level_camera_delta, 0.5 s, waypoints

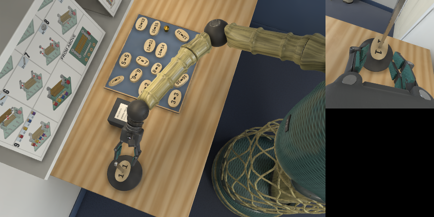R -155 1253 211, -25 71 -66, -94 -1 35, 65. Base. Camera 1369, 0 95 32, 100 0 0

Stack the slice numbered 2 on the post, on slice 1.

R537456675500500499500 B500500500
